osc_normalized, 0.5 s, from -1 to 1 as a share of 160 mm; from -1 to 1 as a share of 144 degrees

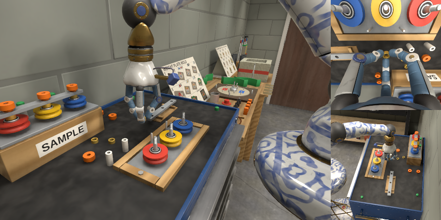R 518 194 70, 1 0 -100, 50 87 1, 14, tips 0 -14 146, 14 8 146, -12 7 147. Base. Camera 234 569 295, 45 -79 -41, -87 -50 1

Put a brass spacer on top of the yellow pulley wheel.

[-0.469, 0.002, 0.146, 0.000, 0.000, 0.000, 1.00, 0.000, 0.000, 0.000, 0.000, 0.000, 0.000, 0.000, 0.000, 0.000, 0.000, 0.000, 0.000]
